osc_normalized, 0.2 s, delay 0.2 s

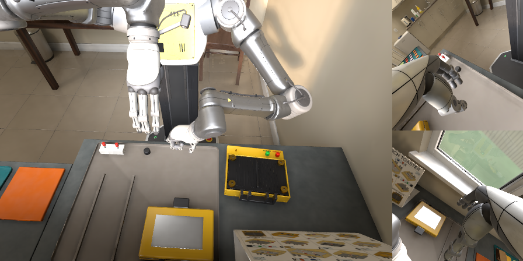R 561 38 443, 0 0 -100, 100 0 0, 104, tips 9 -10 133, 25 112 135, 7 113 135, -11 113 131. L 444 82 123, 0 1 -100, 35 94 1, 38, tips 14 -24 134, 26 -78 135, 7 -78 136, -11 -44 71. Base. Camera 949 150 836, -64 -3 -77, -4 100 0

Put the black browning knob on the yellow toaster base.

[0.000, 0.000, 0.000, 0.000, 0.000, 0.000, -1.00, 0.000, 0.000, 0.000, 0.000, 0.000, 0.000, 0.000, 0.000, 0.000, 0.000, 0.000, 0.000, -0.117, -0.278, -0.032, -0.001, -0.006, 0.107, 0.28, 0.000, 0.000, 0.000, 0.000, 0.000, 0.000, 0.000, 0.000, 0.000, 0.000, 0.000, 0.000, 0.000, 0.000, 0.000]
